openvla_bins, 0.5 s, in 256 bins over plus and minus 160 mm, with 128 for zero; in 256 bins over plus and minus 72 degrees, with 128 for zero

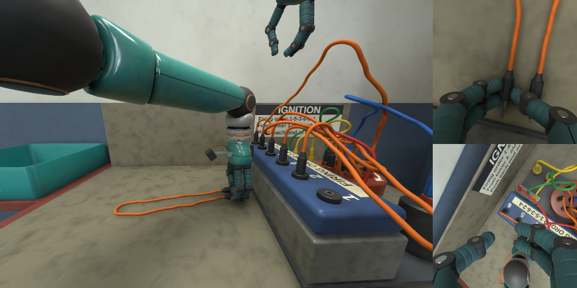R 174 -248 377, -2 82 57, 62 46 -64, 25, tips 0 -21 145, 12 20 147, -12 20 146. L 53 133 387, 0 97 22, -28 -22 94, 9, tips 0 15 145, 12 -11 147, -12 -12 146. Base. Head -4 13. Camera 1070, 0 -97 -23

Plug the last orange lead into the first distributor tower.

128 128 128 128 128 128 52 128 128 128 128 128 128 128 128 128 94 81 118 135 100 105 0 128 131 130 128 126 129 128 126 129 128 128 128 128 128
